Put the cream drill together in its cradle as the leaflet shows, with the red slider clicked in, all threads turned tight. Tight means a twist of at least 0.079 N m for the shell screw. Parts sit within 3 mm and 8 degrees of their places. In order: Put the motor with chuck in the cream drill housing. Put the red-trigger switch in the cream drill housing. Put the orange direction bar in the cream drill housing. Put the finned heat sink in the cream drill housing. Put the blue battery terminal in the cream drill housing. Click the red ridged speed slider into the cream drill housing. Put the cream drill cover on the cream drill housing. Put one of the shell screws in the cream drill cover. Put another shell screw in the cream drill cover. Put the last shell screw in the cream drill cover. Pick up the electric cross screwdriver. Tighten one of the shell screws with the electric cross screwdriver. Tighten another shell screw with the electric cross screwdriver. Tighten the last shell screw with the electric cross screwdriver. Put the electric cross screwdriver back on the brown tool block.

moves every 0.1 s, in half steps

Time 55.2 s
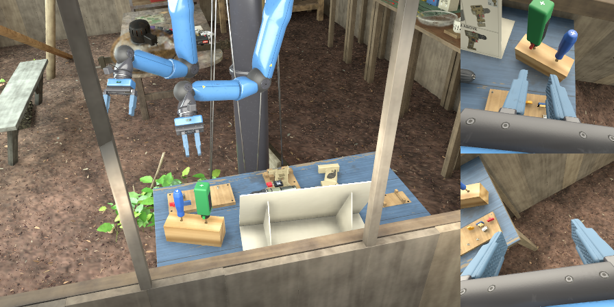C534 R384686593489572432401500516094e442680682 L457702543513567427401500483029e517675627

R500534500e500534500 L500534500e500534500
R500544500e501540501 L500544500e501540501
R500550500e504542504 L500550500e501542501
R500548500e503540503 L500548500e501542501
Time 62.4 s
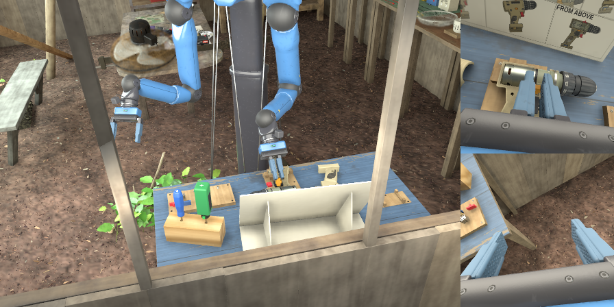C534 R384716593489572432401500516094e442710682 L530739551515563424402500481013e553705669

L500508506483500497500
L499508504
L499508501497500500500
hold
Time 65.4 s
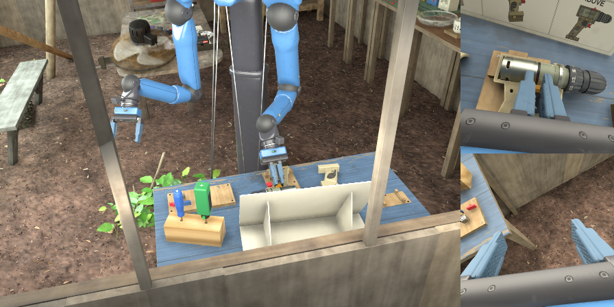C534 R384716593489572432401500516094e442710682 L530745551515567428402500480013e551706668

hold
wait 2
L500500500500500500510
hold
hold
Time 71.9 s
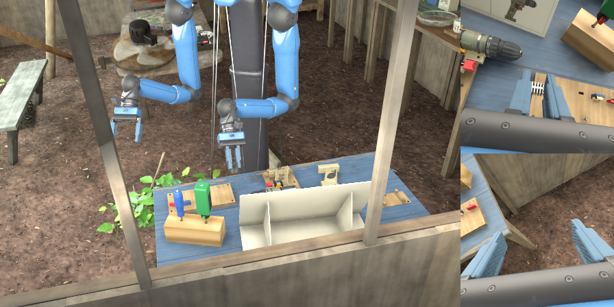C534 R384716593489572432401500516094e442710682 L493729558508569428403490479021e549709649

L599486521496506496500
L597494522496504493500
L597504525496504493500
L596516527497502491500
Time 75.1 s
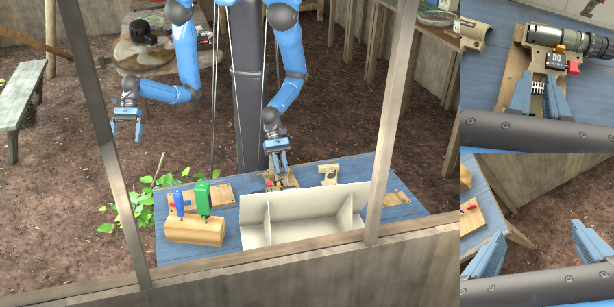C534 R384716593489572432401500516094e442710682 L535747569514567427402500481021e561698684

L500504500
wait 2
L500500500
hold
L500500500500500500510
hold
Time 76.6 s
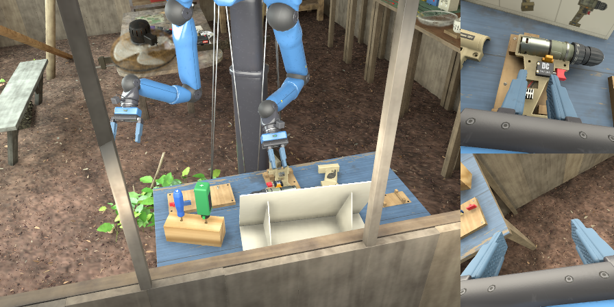C534 R384716593489572432401500516094e442710682 L531738567513567427401500483031e562698681

L420470461501508501505
L407482459503508503500
L403490463503506503507
L400496469503504503500
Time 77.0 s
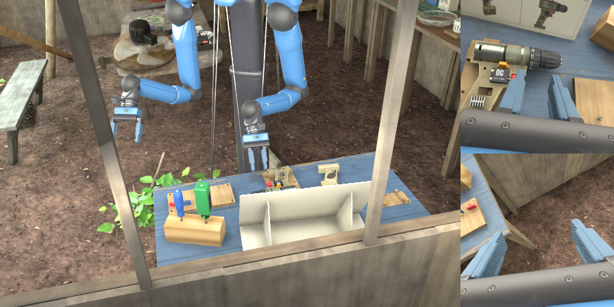C534 R384716592489572432401500516094e442710682 L513734560508568428401499488035e558706663

L400500472503504503505
L401502473
L401504473503498500500
L401508473503496500500
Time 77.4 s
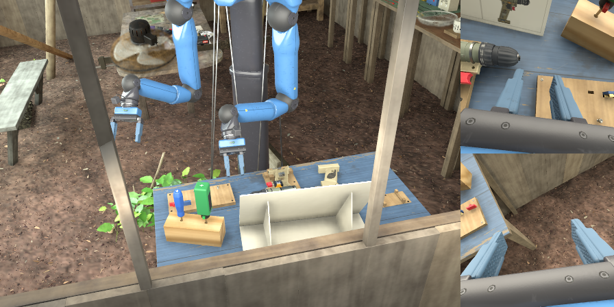C534 R384716593489572432401500516094e442710682 L488735553508570429401498488040e546710646

L401508473500496500500
L403508472500496500500
L404506470500494500503
L404506470500494500500
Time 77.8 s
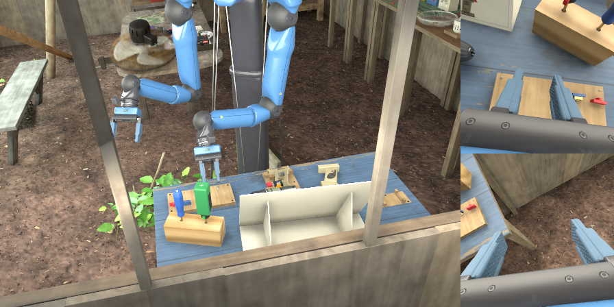C534 R384716593489572432401500516094e442710682 L466737546511569429401499483040e528709633

L404506470499496499500
L408508472499498499500
L418510476499498499500
L444514485
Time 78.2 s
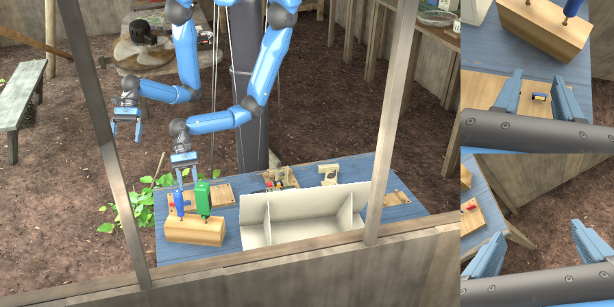C534 R384717593489572432401500516094e442710682 L447739541515568428402501481043e510702624

L472518494499500501500
L492512500
hold
hold
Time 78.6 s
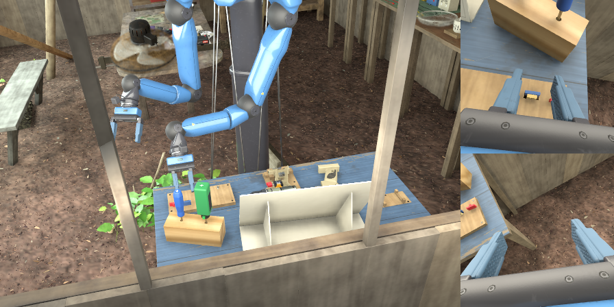C534 R384716593489572432401500516094e442710682 L445741540514568428402500481043e506701622

L500500500
L500502500
L500512500
L500522500
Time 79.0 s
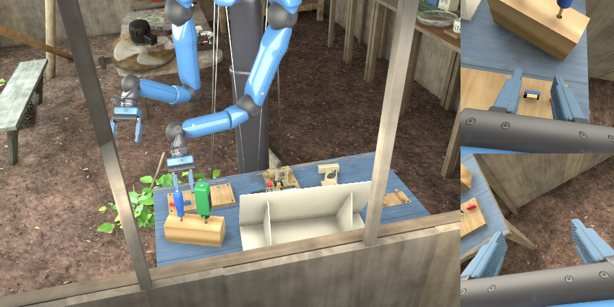C534 R384717593489572432401500516094e442710682 L445742540514568428402500481043e507701622

L501530499
L503538500
L501536501
L499530501
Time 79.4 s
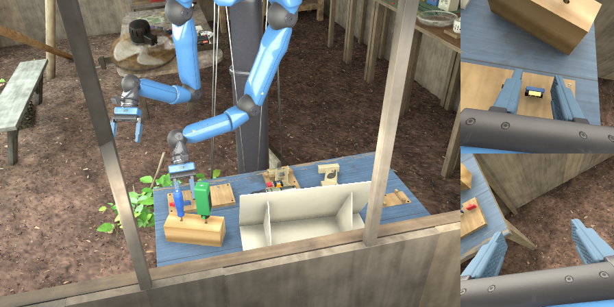C534 R384716593489572432401500516094e442710682 L446750540514568428402500481043e506701622

L499518501
L500510500
hold
hold
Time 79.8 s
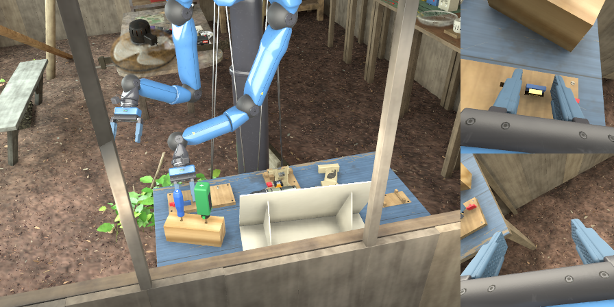C534 R384716593489572432401500516094e442710682 L445753540514568428402500481043e506700622

L500498500500498500460
L500498500500498500460
L500498500500500500460
L500500500500500500461
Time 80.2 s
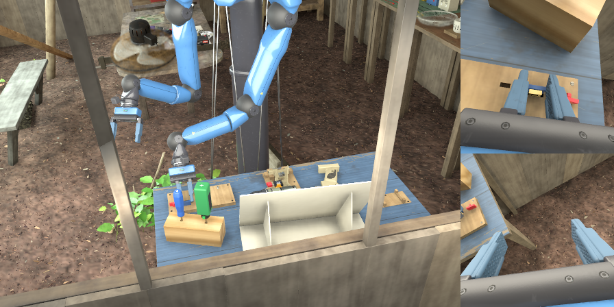C534 R384716593489572432401500516094e442710682 L445752540515568428402500480027e506700622

hold
hold
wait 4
L500488500
L501474501
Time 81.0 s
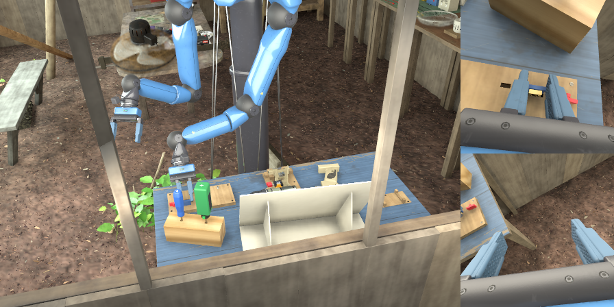C534 R384717593489572432401500516094e442710682 L445751540515568428402500480027e506700622

L508456503
L520446509499502504500
L544444522497502508500
L566446533496502510500
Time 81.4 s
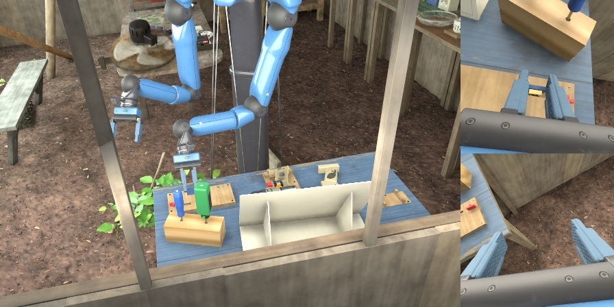C534 R384717593489572432401500516094e442710682 L452739544510568427402495481027e513704626

L579452538494504511500
L584460538494506508500
L587466538494504506500
L590470538494504506500
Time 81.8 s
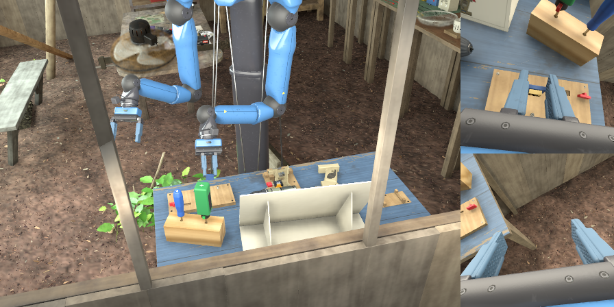C534 R384716593489572432401500516094e442710682 L468732551504566425402489485027e532709637

L591474537496504504500
L593478535497504503500
L594484534497504500500
L597490534499502496500
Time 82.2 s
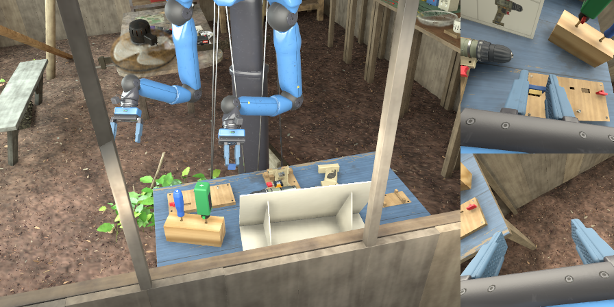C534 R384716593489572432401500516094e442710682 L491726560499564423401486490027e551709650

L597496534499500493500
L597504534500500494500
L596512535502498493500
L596518535503494492500
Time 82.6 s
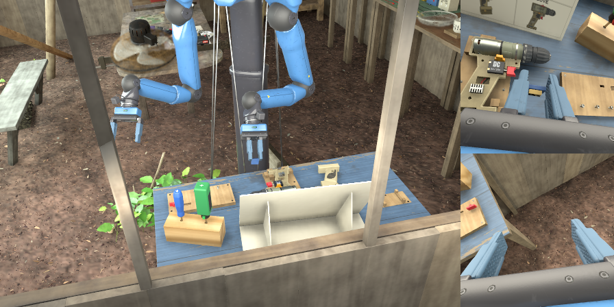C534 R384716593489572432401500516094e442710682 L512728568503565424401491489027e566703666

L594526539504492490500
L590532541506492489500
L579540541506492492500
L565546538506492494500
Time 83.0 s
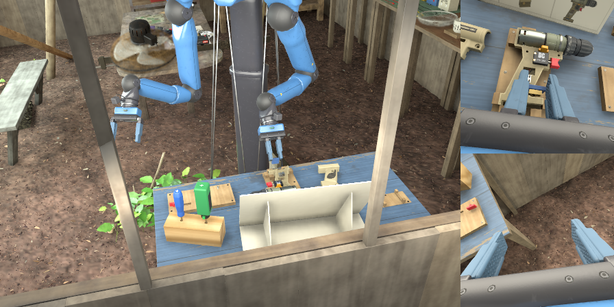C534 R384716593489572432401500516094e442710682 L531736577511568427401498483027e571695682

L542540526504494496500
L520530512503496497500
L507516504
hold
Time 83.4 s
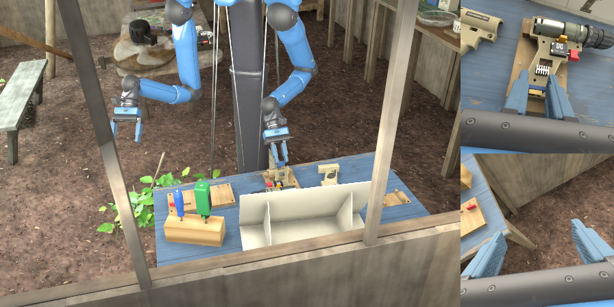C534 R384716593489572432401500516094e442710682 L535741579514569429402500481027e571692687

L500500500
hold
L500500500
L501504499507500504500
L500508497513500510500
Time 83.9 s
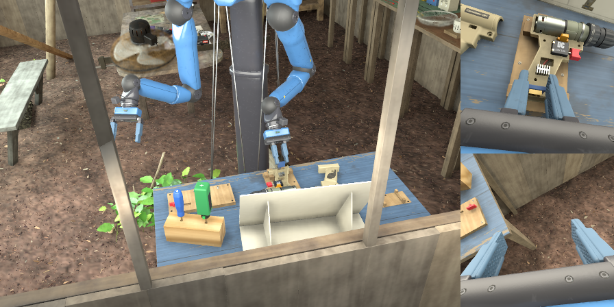C534 R384716593489572432401500516094e442710682 L535742579513571431402499480027e569692688

L500510497515500513500
L500510497515500513500
L501508499
L500506500503500503500
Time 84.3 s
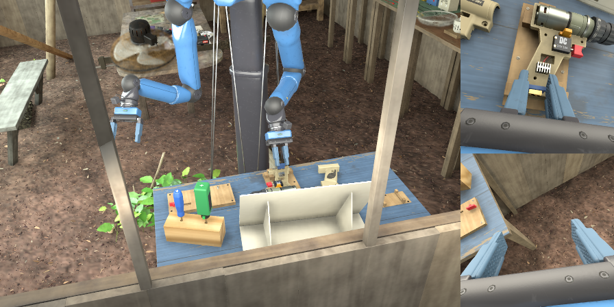C534 R384717593489572432401500516094e442710682 L535744579508578437402493480027e559694690

L500506500
hold
L501502499
hold
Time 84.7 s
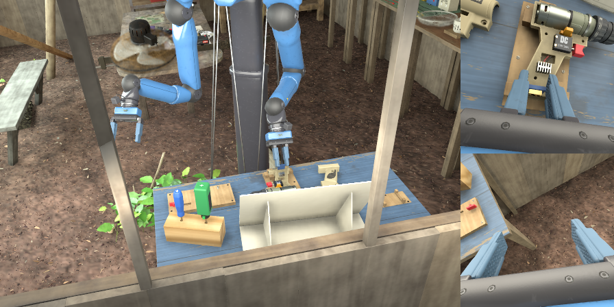C534 R384716593489572432401500516094e442710682 L535745578507578438402493480027e558694690

L503500500497500497500
L503500500494500494500
L501502501489500491500
L499502501486500489500
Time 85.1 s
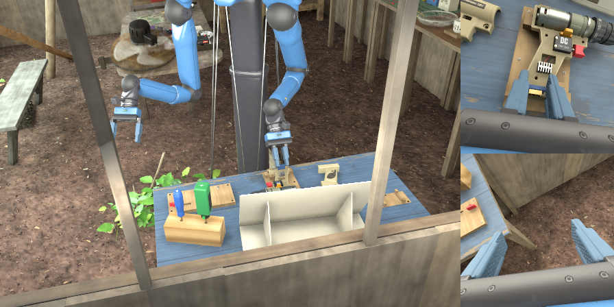C534 R384716593489572432401500516094e442710682 L536745579511573433402497480027e562693690

L497502503487500490500
L497502503490500493500
L499506501
L500506500499500499500
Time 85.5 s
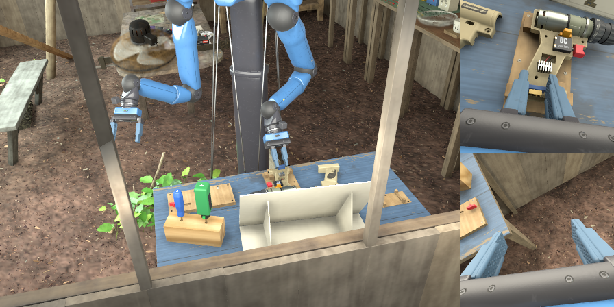C534 R384716593489572432401500516094e442710682 L535746579514569429402500480027e571693687

L499506501
L499508501
L500506500
L500504500
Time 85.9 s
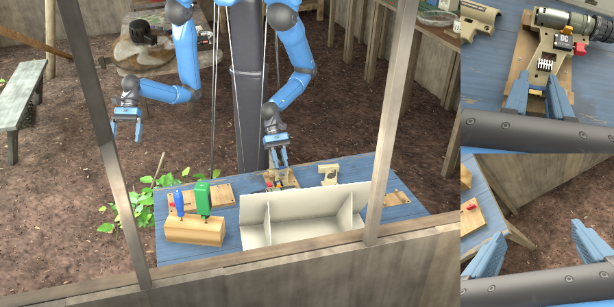C534 R384716593489572432401500516094e442710682 L535747579514569429402500480027e571693686

hold
hold
L500502500500500500510
hold
hold
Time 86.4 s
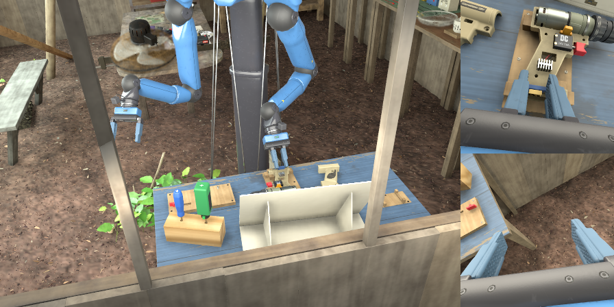C534 R384716593489572432401500516094e442710682 L535747579515568428402501480027e571693686

hold
hold
hold
L501492501
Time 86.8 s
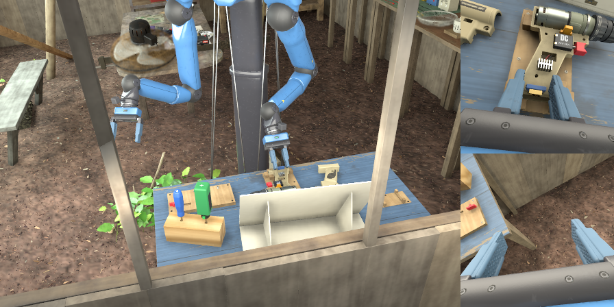C534 R384716593489572432401500516094e442710682 L535747579515568429402500480037e571693686

L501480501
L494464494
L482452484500502503500
L458452471500502506500
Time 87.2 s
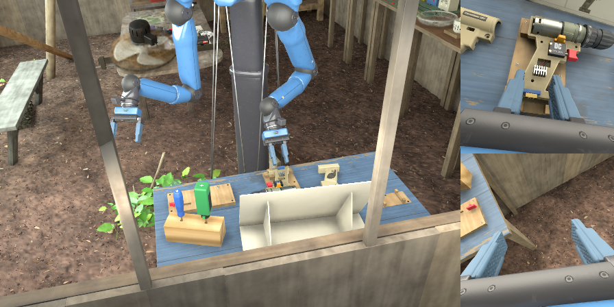C534 R384716593489572432401500516094e442710682 L533740578513569428402500481037e571693685

L431466455501504507500
L410478448503506509503
L403486449506506509500
L400492455507506507500
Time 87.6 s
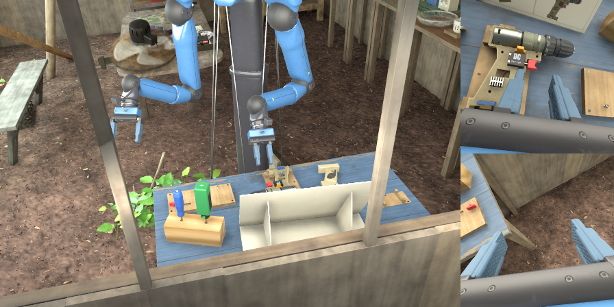C534 R384716593489572432401500516094e442710682 L516735568507571430401494484037e564703668

L400496461507506507500
L400500466510506507500
L399502468511504506500
L397504469513504504503
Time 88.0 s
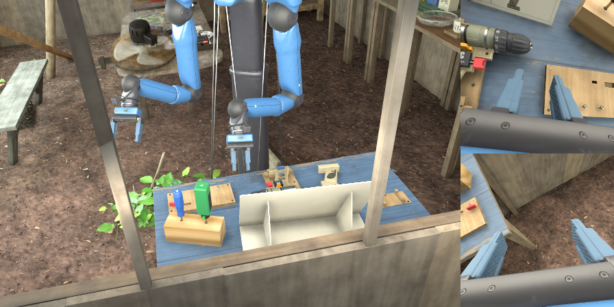C534 R384716593489572432401500516094e442710682 L493734559501576434401491487040e550709650

L396506470514506503500
L397510472516504502500
L399512470517504500500
L400512469517504500500
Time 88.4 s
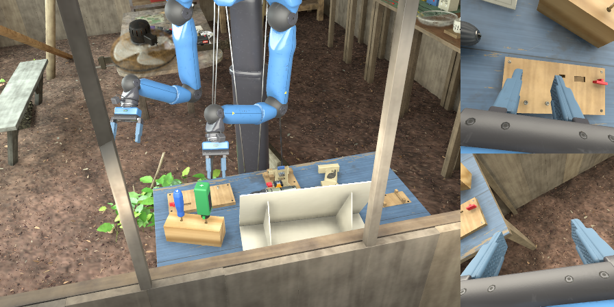C534 R384716593489572432401500516094e442710682 L473736554499582442401491489043e531709634

L403512466518502499500
L404512465518502496500
L404510462520502495500
L407508462520500495500
